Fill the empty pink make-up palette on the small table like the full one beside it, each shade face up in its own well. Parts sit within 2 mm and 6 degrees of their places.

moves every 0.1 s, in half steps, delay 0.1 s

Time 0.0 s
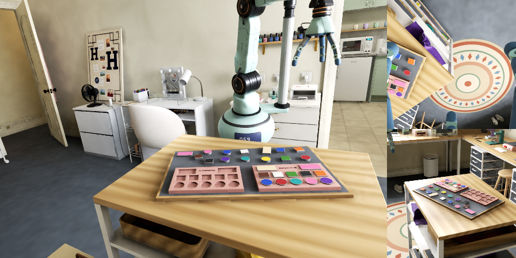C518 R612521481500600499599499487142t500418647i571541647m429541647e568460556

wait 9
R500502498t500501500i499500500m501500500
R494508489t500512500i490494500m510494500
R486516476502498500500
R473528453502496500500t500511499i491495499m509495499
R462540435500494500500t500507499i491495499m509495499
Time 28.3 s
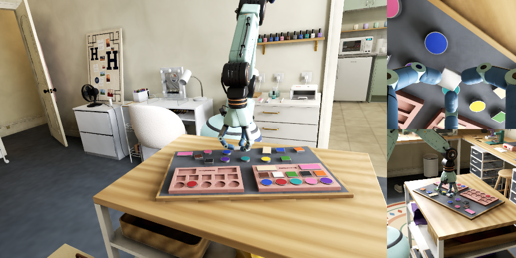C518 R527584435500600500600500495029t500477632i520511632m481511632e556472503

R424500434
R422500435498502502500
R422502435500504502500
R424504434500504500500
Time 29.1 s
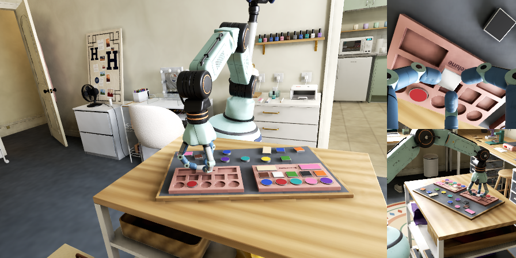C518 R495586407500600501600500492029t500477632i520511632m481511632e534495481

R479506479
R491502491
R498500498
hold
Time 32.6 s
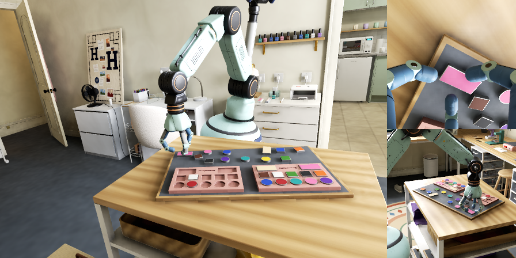C518 R478588448500600500599500488040t500472632i524514633m476514632e529478500

R500508500
R500514500500502500500
R500516500
R500512500
R500506500
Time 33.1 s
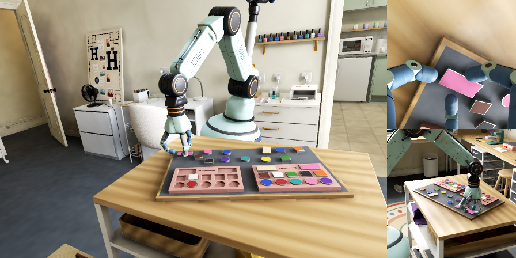C518 R478590448500600500599500488040t500472632i524514633m476514632e529479499

R500502500
hold
hold
Rt500506500i495498500m504498500
hold
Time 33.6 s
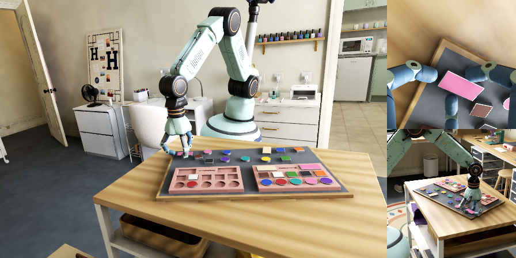C518 R478591448500600500599500488040t500472632i524514633m476514632e528479499

Ri495497500m504498500
Rt500503500i496498500m504498500
Rt500498500i499499499m501499499
Rt500500499i496498497m504498498
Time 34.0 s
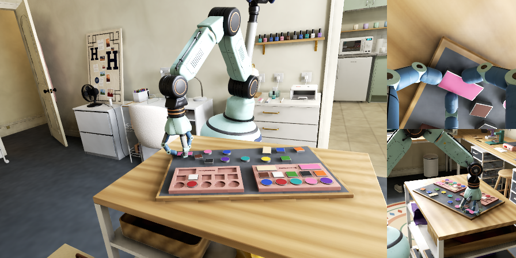C518 R478591448500600500599500488030t500478632i520511633m479512633e528479499

Rt500502498i493496495m507497496
Rm507497496
Ri492497496
hold
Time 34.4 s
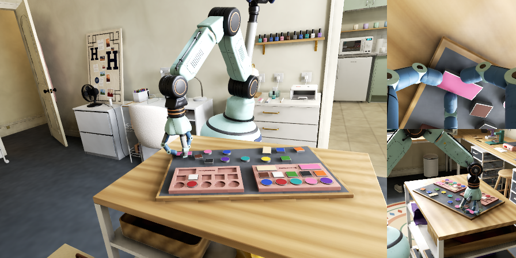C518 R478591448500600500599500488029t500479631i520509632m479510632e528479499

R500498500
R500492500
R502482498m508498496
R510474488
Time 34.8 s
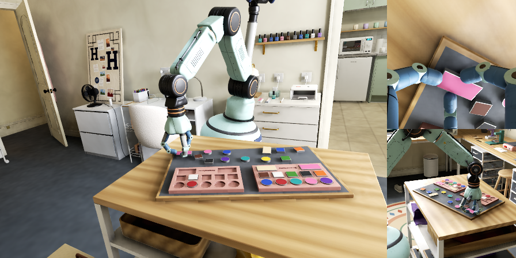C518 R478590448500600500599500488028t500479631i520509632m479510632e529479499

R521472477
R540476456i493498496
R556482437500498500500
R564490428
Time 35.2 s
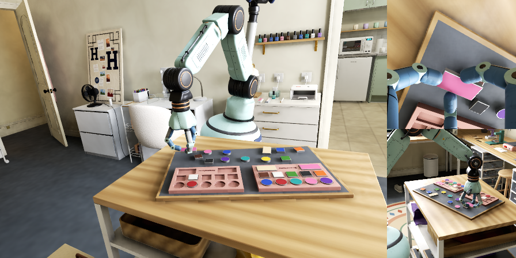C518 R486584439499600500599501488028t500479631i520509632m479510632e534478498

R570498423500498500500t500502499
R568502423
R568506423498498498500
R566510424498496498500
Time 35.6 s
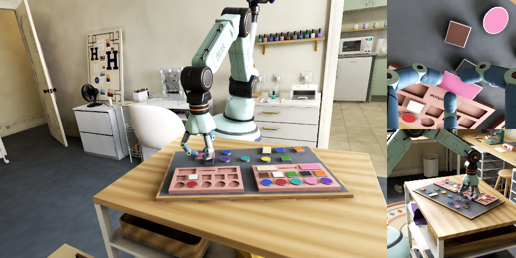C518 R500584425499600500599501489028t500479631i520509632m479510632e539482492

R563510430
R545510449
R528508470
R512504486
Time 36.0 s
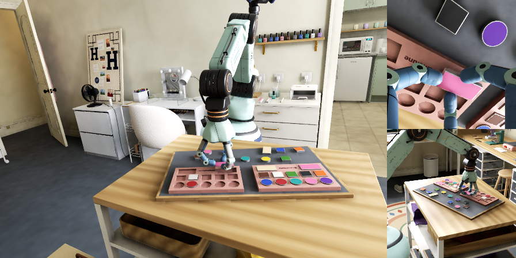C518 R511586412500600500600500491028t500479631i520509632m479510632e543488485

R505502495
hold
hold
hold
R498504502500502500500
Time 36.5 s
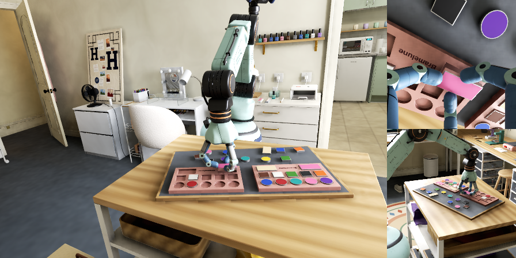C518 R513587410500600499600500491028t500479631i520509632m479510632e543489484

R498508502500504500500
R498510502
R500510502
R500508500
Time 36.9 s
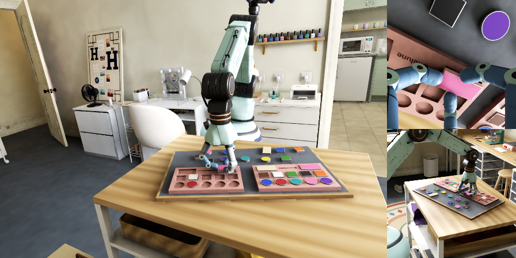C518 R512588411500600499599500489028t500479631i520509632m479510632e543489484

R500506500
hold
R500500500
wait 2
Rt500501499i496499498m504499498
Rt500499500i499500500m501500500
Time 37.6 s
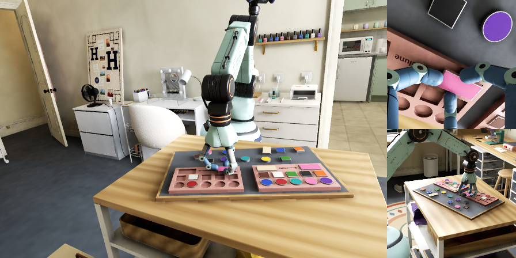C518 R512589411500600499599500489028t500479631i520509632m479510632e543489483

R500496500t500498500i502501500m498501500
R502492500t500495500i504502500m496502500
R513482506500502500500i504503500
R530476514500504500500t500496501i503503500m498502500
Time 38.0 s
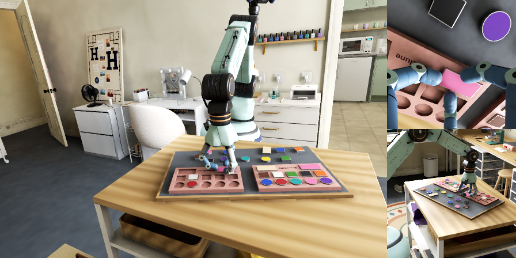C518 R513589411500600499599500489031t500477631i521509632m478511632e543489484

R558478524500508500500i502503500m499502500
R582484533500512500500m500502500
R594492537500514500500t500499501i500502501
R597496538500514500500t500499501
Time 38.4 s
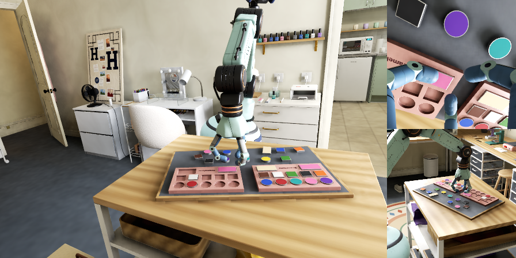C518 R527584417500600499598500482039t500473632i525513632m476513633e553480491

R599500540502514500500
R599500540502516498500
R599502540500516498500
R599504540500514500500
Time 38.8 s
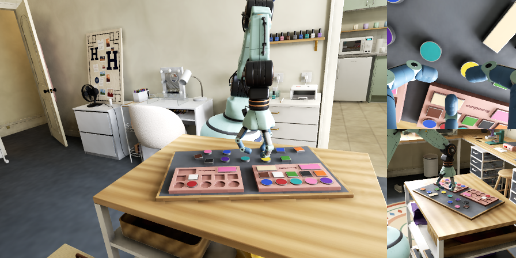C518 R545584424499600499596500472040t500472633i524514633m476514633e561476497

R597508538502514500500
R597510540502514498500
R593512539500514498500
R586512534500514498500
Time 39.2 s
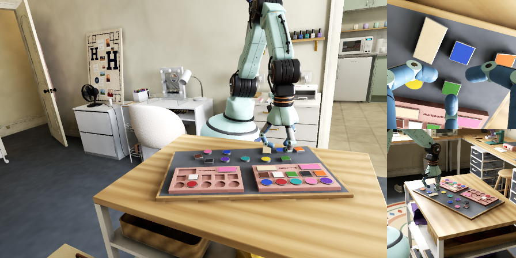C518 R567586434499600499592500462040t500472633i524514633m476514633e570472504

R565510527502510498500
R541506516502506498500
R519504507
R506502501500500500500
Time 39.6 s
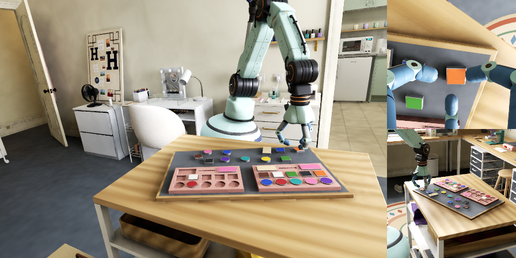C518 R581588440500600499589500455040t500472633i524514633m476514633e575471508

hold
hold
R500508500
R500518500
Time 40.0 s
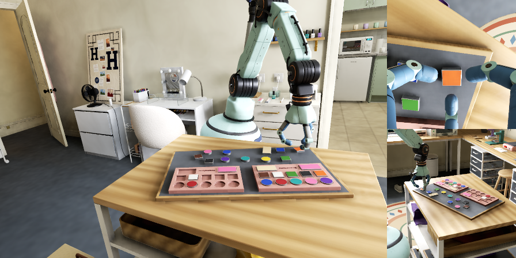C518 R582588440500600499589500454040t500472633i524514633m476514633e576471508

R500518500
R500512498
R500506500
hold
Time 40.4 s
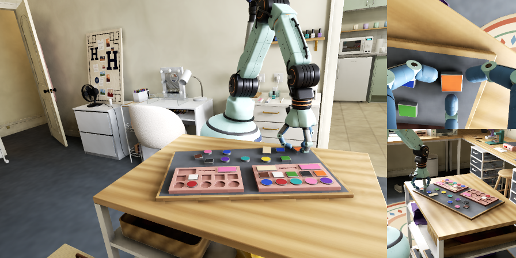C518 R582591440500600499589500455040t500472633i524514633m476514633e576472506

hold
hold
Rt500505500i495497500m504498500
hold
Rt500505500m504498500
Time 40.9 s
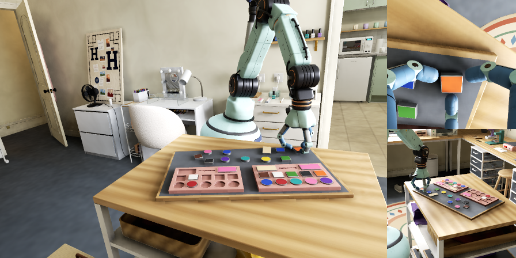C518 R582591440500600499589500455036t500474633i522513633m477513633e576472506

Rt500503500i497498500m504498500
Rt500498500i499499500m501499500
Rt500500499i497498498m503498498
Rt500502498i495497497m504497497
hold
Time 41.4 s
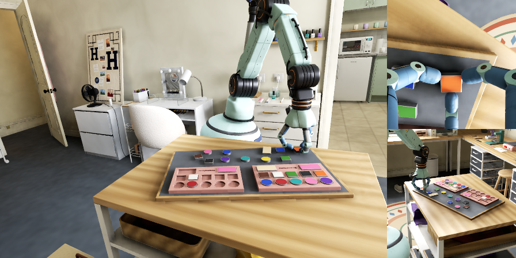C518 R582591440500600499589500455030t500476633i519511633m480511633e576472506

R500496500t500503499i495497498m504498499
R500488500i494496497
R493480495t500504498
R480474489500502500500m504498498
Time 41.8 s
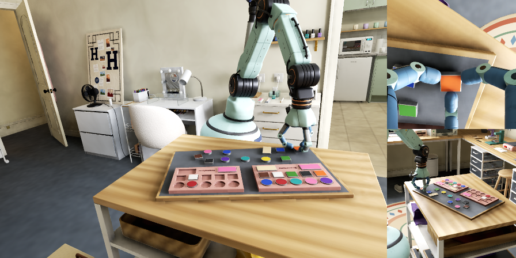C518 R582590440500600499589500455029t500476632i519511633m481510632e576471507

R460472476
R438478463500504500500
R420486451500506500500
R414494448500506500500
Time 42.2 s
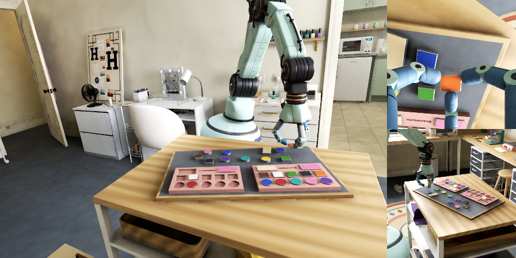C518 R571584433500600499588499452029t500476632i519511633m481510632e571472504

R412500448500504502500
R412500448500504502500
R411500446500506500500i495496497
R411500446498506500500
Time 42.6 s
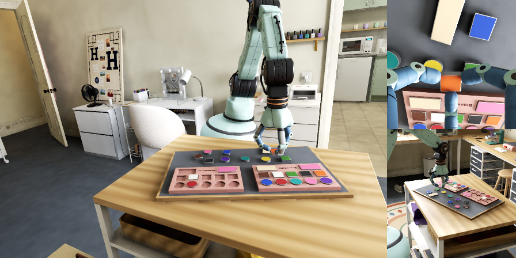C518 R554584423500600500586500450029t500476632i519511633m481510632e565476497

R409502447498506502500
R412504448500506502500m505498497
R413508446500506500500
R416512448498506500500i494495496
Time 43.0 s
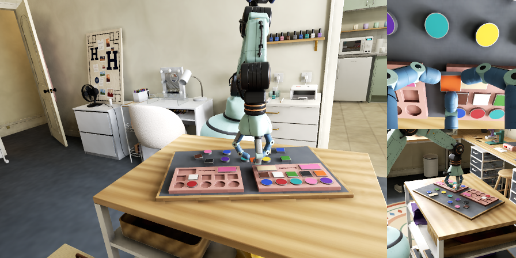C518 R533584410500600500584500445029t500476632i519511633m481511632e552487484

R429512458
R454508472498502502500
R476506485m504498498
R491502493500502500500
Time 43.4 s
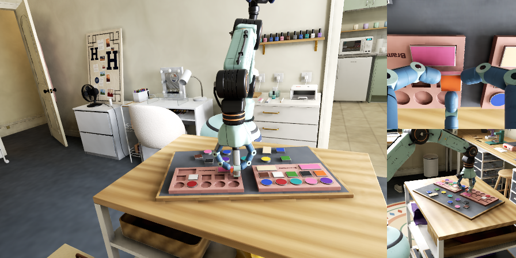C518 R520586402500600500582500443029t500476632i519511633m481511632e546494479

R498500498
R500500500498500500500
hold
hold
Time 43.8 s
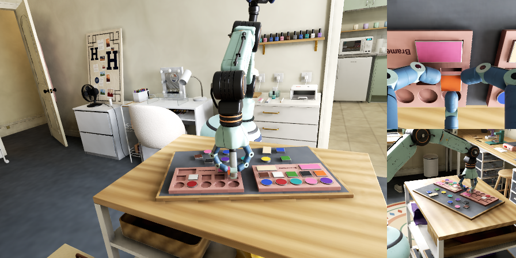C518 R519587401500600499582500442029t500476632i519511633m481511632e545495479

hold
R500502500
R500504500
R500508500
R500508500
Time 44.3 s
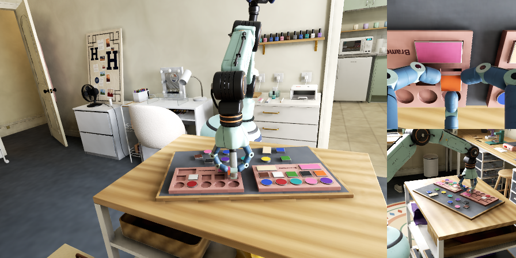C518 R519587401500600499582500443029t500476632i519511633m481511632e545495479

R500508500
R500508500
R500506502
hold
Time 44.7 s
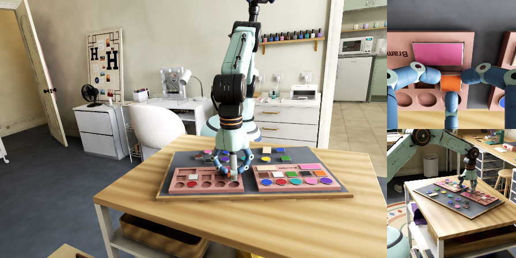C518 R519589401500600499582500443029t500476632i519511633m481511632e545495478

R500500500
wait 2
Rt500502499i497498498m502499499
Rt500501500i499500500m501500500
R500496500t500498500i502501500m498501500
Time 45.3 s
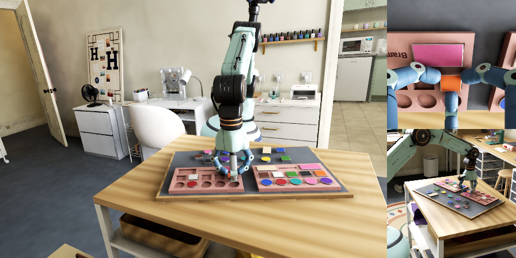C518 R519589401500600499582500443029t500476632i519511633m481511632e545495478

R502492502t500495500i504502500m496502500
R508484515i506503500m495503500
R519476532500502500500t500497500
R533484558i502502500
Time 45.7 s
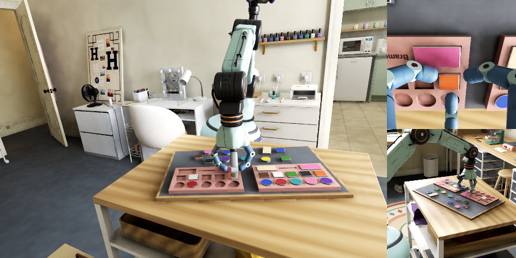C518 R520587403500600499582500442038t500472633i523513633m478513632e546493480

R546496580502504500500
R552506591502504500500
R549510588500504500500t500501500
R538510569500504500500
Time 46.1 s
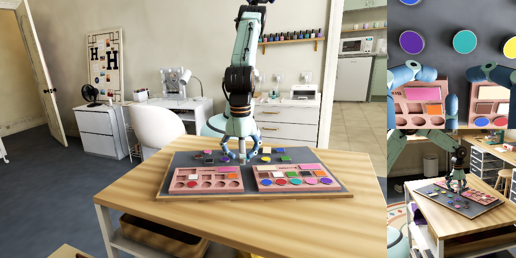C518 R529586420500600499580500440040t500471632i524514633m476514632e552481490

R522508543
R511506521
R503502506
hold
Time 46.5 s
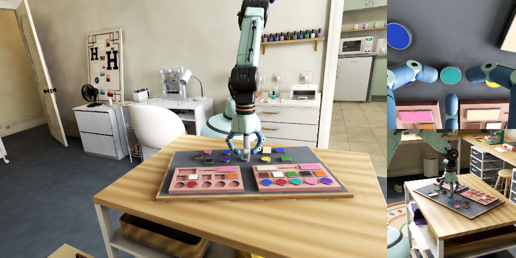C518 R534588429500600499579500439039t500472632i524514633m476514632e557476497

hold
R500508500
R500518500
R500518500
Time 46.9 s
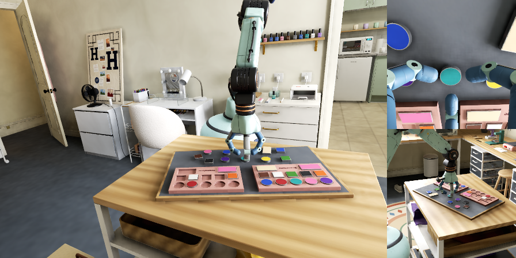C518 R534589429500600499579500439039t500472632i524514633m476514632e556476497

R500514498
hold
hold
hold
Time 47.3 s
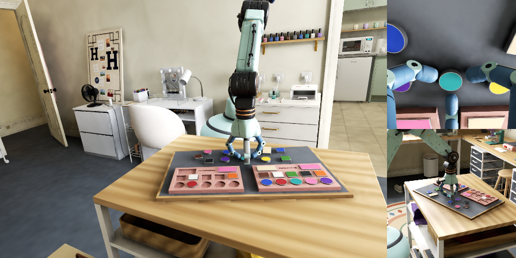C518 R534591428500600499579500439039t500472632i524514633m476514632e556477495

Rt500505500i495497499m504498500
hold
Ri496497500m504498500
Rt500503500i496497500m504498500
Rt500503500i496497500m504498500
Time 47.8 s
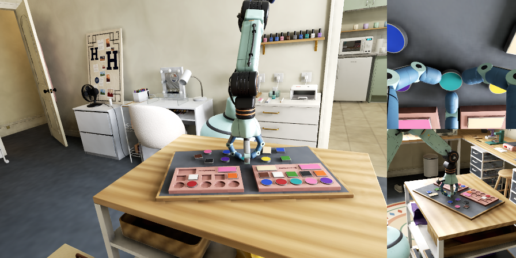C518 R534591428500600499579500439030t500477632i520512632m480512632e556477495

Rt500503500m504498500
Rt500499500i499500500m500499500
Rt500501499i497498498m502498498
Rt500502498i496497497m504498497
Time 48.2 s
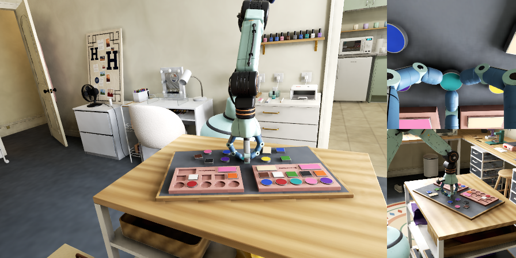C518 R534591428500600499579500439026t500478633i518510633m482510633e556477495

Rt500504498i495497497m505498498
R500496500i496498498
R500488500i495498498
R495480495
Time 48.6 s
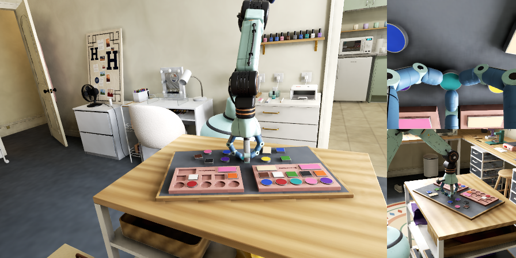C518 R534591429500600499579500439024t500479632i517509632m483510632e556477495

R486474486m505497497
R467474468
R448478449
R436486435
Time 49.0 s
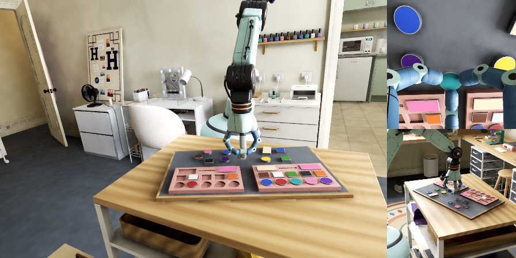C518 R529585423500600499579500439024t500479632i516510632m483510633e554477495

R431494429
R428500426t500504498i495496497m506496496
R428506426500500500500i494496496m507495495
R429508428t500505497
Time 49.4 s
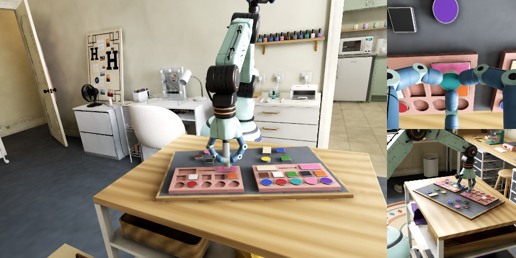C518 R512584406500600500579500439024t500479632i516509632m483510632e542492481

R431510431
R443512442
R462510459
R478504477
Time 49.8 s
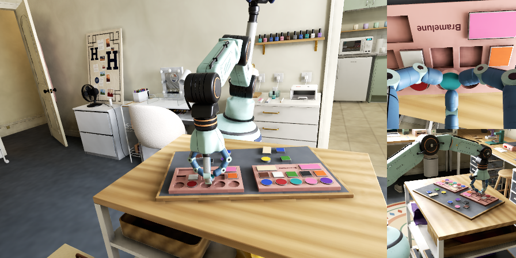C518 R501586394500600500579500439024t500479632i516509632m483510632e534506474

R493500491t500504497i495497497m506496496
R500500498t500503498i496497498m504496497
hold
hold
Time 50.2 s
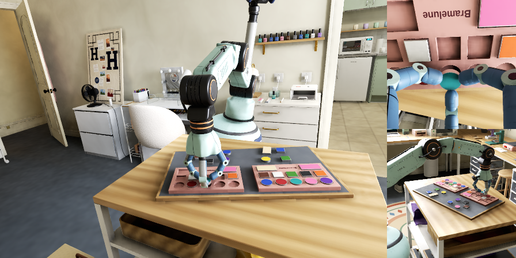C518 R499587392500600500579500439024t500479632i516509632m483510632e532511472

R500502500t500504498
R500506500
R500508502
R500508500
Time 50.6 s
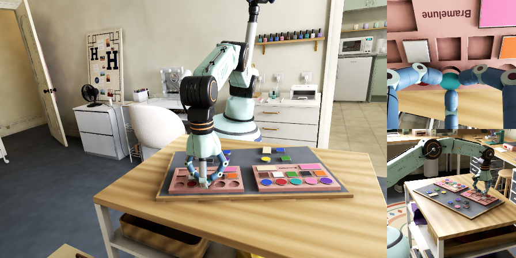C518 R499587392500600500579500439024t500478632i516509632m483510632e532511472

R500506500
R500508500
R500506500
hold
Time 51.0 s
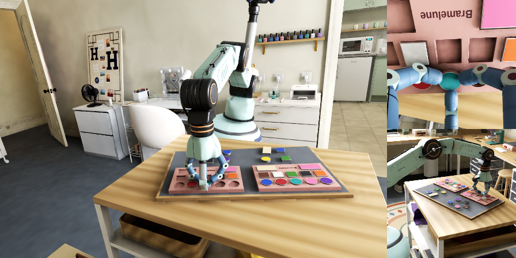C518 R499589392500600500579500439024t500478632i516509632m483510632e532511472

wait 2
Rt500502499i498499499m502498498
Rt500499500i499500500m501500500
R500496500t500498500i502501500m498501500
R500492502t500495500i504502500m496502500
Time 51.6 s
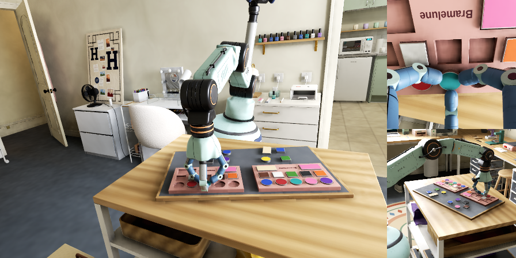C518 R499589392500600500579500439024t500478632i516509633m483510632e532511472

R502482514t500494500i508505500m493504500
R502476530
R504478554t500498500
R507484576
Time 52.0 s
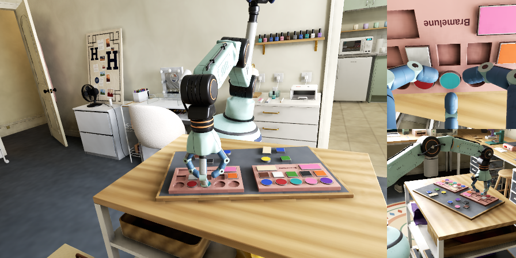C518 R499586395500600499579500439037t500472632i522513632m478513632e533506474

R509490588
R509498592
R508502594
R508504594
